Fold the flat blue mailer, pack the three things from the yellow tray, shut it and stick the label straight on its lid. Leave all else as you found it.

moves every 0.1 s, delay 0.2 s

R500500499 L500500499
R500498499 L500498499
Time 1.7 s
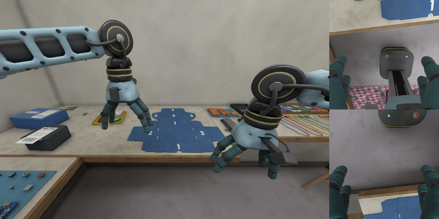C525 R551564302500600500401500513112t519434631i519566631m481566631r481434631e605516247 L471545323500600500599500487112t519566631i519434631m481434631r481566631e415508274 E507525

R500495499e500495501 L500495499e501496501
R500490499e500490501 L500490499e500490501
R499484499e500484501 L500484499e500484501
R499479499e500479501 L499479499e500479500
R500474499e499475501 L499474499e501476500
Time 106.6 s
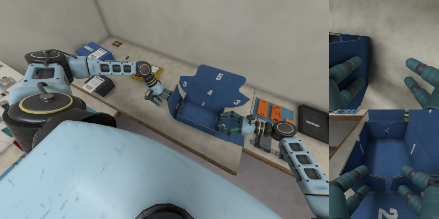C563 R574634301419546536541500591050t519467632i519534631m481532631r481467631e607591208 L502634330548582467423557529064t519539622i519459626m481461622r481542628e410563321 E529563

Ri500519499 L529497488497499493500t500499500i500501500m500501500r500497499
Rm500503501 L530497488t500495499i500506499m500507499r500493500
Rt499496499 L529498488500500501500t500492497i500511497m500512496r500488497
Rm500504501 L528498488503501506500t500490496i500514495m500515495r500485496
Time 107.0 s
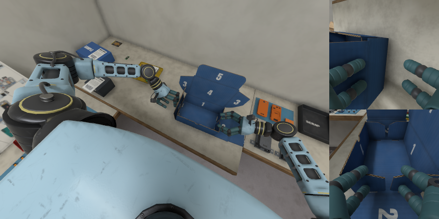C563 R574634301419546536541500591050t519467632i519534631m481532631r481467631e607592208 L510633326555575465428565525054t519535618i519465619m481465618r481536620e413565322 E529563

Ri500518499 L526498489505502511500t500492496i500512495m500512495r500487495
Rr500497501 L525499490506502515500t500494496i500506496m500506496r500492495
L524499491509503520500t500499498i500499500m500498500r500499497
L522500493511503525500t500505501i500490503m500489505r500507500
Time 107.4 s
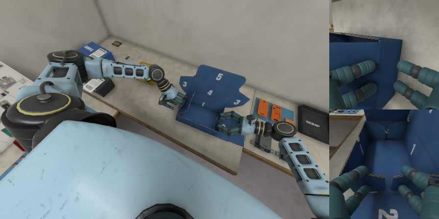C563 R575634301419547536541500591051t519467631i519534631m481533631r481467631e607592208 L520631322550580466424559528026t519524614i519482613m481483611r481521617e420567326 E529563

Rt499502500i500502500m500497500r500501500 L518502495514503529500t500510504i500485505m500483508r500513502
Rt500510499i500486499m500488498r500510498 L514505496515504531500t500504499i500492498m500489501r500505495e567490516
Rt500518497i500471496m500477494r500520494 L510511496514504530500t500504501i500485503m500481507r500507500e565493510
Rt500523495i500464492m500470491r500525491 L506517498512504527500t500498498i500489501m500483505r500500498e560496504
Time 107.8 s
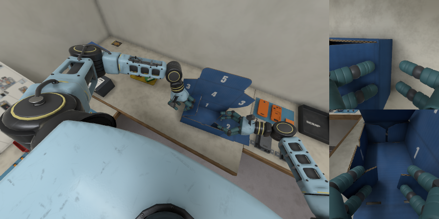C563 R575635300419547536541501591064t518463631i519543631m481535632r481472631e606592207 L525631319525594476412532536035t519530615i519479613m481482610r481528616e435566331 E529563

Rt500513497i500476494m500482495r500511496 L502521499509502519500i500489503m500479509
Rt500501501i500496500m500500501r500496502 L499526500t500497497i500493502m500482508r500497497
R501501501t500490503i500512504m500514505r500483506 L497530501i500493505r500498498
Rt500489503i500516505m500517505r500482506 L501501502500500500500t500499498i500492506m500478511
